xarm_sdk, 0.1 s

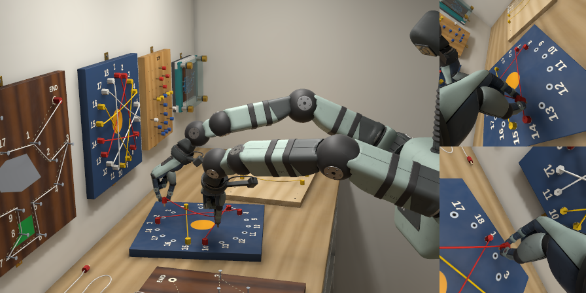R 715 -272 910, 0 0 -100, 100 4 0, 2, tips 12 29 105, 14 49 106, 5 38 53, -8 36 47. L 576 -123 907, 0 0 -100, -12 99 0, 3, tips 13 -28 104, 13 -48 106, 6 -37 53, -8 -36 47. Base. Camera 636 1247 1482, -5 -96 -27, -100 5 -1
right.set_servo_cartesian([715.4, -272.2, 909.8, 180.0, 0.0, 92.1])
right.set_gripper_position(25)
right.move_thumb(12.3, 28.5, 105.2)
right.move_index(13.7, 48.6, 106.2)
right.move_middle(5.1, 38.3, 52.6)
right.move_ring(-8.3, 35.9, 47.2)
left.set_servo_cartesian([576.0, -122.8, 906.5, -179.9, -0.2, -173.1])
left.set_gripper_position(27)
left.move_thumb(13.4, -27.5, 104.3)
left.move_index(13.3, -47.9, 105.7)
left.move_middle(5.8, -37.4, 52.6)
left.move_ring(-8.3, -35.8, 47.2)
base.move(0.0, 0.0, 0.0)

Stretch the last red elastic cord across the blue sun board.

right.set_servo_cartesian([715.6, -270.6, 910.0, 180.0, 0.0, 92.1])
right.set_gripper_position(0)
right.move_thumb(13.8, 44.3, 100.2)
right.move_index(15.3, 33.3, 100.3)
right.move_middle(5.1, 38.3, 52.4)
right.move_ring(-8.2, 36.0, 47.2)
left.set_servo_cartesian([576.5, -121.2, 906.5, -179.9, -0.2, -173.0])
left.set_gripper_position(0)
left.move_thumb(13.6, -39.9, 100.2)
left.move_index(15.3, -35.0, 100.8)
left.move_middle(5.8, -37.4, 52.5)
left.move_ring(-8.3, -35.9, 47.2)
